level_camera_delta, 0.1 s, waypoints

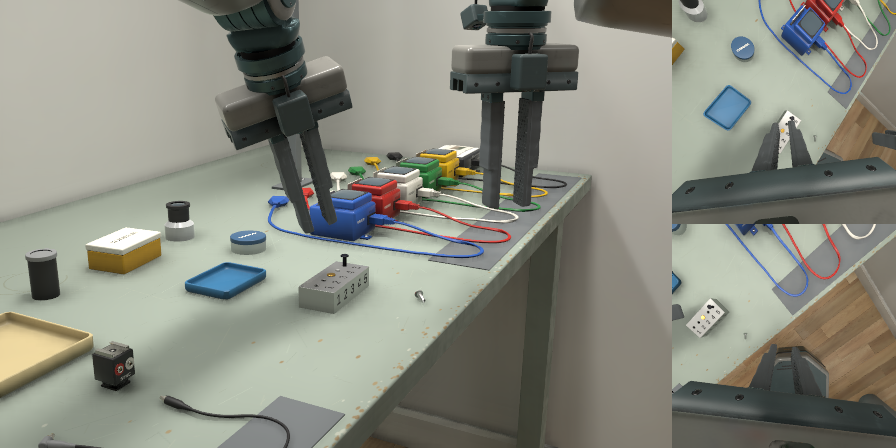R 193 207 821, 0 100 -1, 97 0 23, 27. L -23 228 811, 22 94 27, 91 -30 28, 17. Camera 1041, 0 28 96, 100 0 0

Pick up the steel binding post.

R427543464500500500500 L490476500502557469500
